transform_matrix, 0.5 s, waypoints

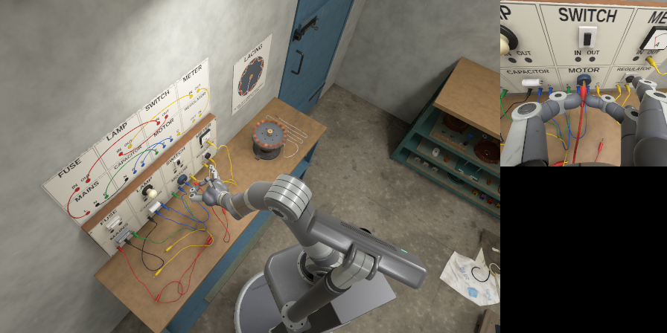R 566 300 1114, 78 35 -52, 41 -91 0, 5, tips 0 -16 159, 30 94 177, 0 12 160, -30 94 176. Base. Camera -119 443 2381, 47 -26 -85, -38 -92 7
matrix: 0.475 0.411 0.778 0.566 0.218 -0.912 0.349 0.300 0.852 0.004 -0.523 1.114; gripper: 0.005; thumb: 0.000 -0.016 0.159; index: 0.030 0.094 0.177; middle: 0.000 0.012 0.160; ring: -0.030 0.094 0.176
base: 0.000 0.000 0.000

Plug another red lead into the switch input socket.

matrix: 0.430 0.503 0.749 0.627 0.247 -0.864 0.438 0.338 0.868 -0.003 -0.496 1.090; gripper: 0.000; thumb: 0.000 -0.002 0.149; middle: 0.000 -0.013 0.142
